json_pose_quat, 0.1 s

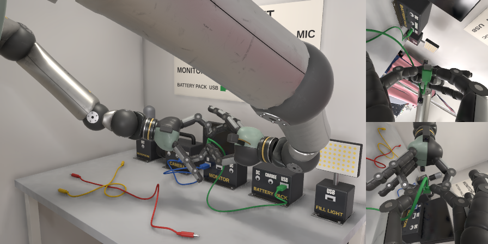R 659 -1 177, 0 100 -5, 35 5 94, 10, tips 0 -15 144, 23 78 144, 0 13 146, -23 79 145. L 675 18 167, 58 -79 -20, 45 10 89, 29, tips 0 24 129, 23 -99 133, 0 -23 131, -23 -99 132. Base. Camera -12 -515 395, 72 66 -20, 68 -74 0
{"right": {"position": [0.659, -0.001, 0.177], "rotation": [0.122, -0.128, -0.713, -0.679], "gripper": 0.010, "thumb": [0.000, -0.015, 0.144], "index": [0.023, 0.078, 0.144], "middle": [0.000, 0.013, 0.146], "ring": [-0.023, 0.079, 0.145]}, "left": {"position": [0.675, 0.018, 0.167], "rotation": [0.629, 0.667, 0.395, 0.060], "gripper": 0.029, "thumb": [0.000, 0.024, 0.129], "index": [0.023, -0.099, 0.133], "middle": [0.000, -0.023, 0.131], "ring": [-0.023, -0.099, 0.132]}, "base": [0.000, 0.000, 0.000]}

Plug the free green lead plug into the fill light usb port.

{"right": {"position": [0.660, -0.005, 0.175], "rotation": [0.113, -0.125, -0.722, -0.671], "gripper": 0.000, "thumb": [0.000, 0.009, 0.132], "index": [0.023, 0.079, 0.144], "middle": [0.000, -0.026, 0.122], "ring": [-0.023, 0.078, 0.145]}, "left": {"position": [0.660, 0.037, 0.172], "rotation": [0.625, 0.667, 0.401, 0.061], "gripper": 0.028, "index": [0.023, -0.102, 0.130], "ring": [-0.023, -0.102, 0.130]}}
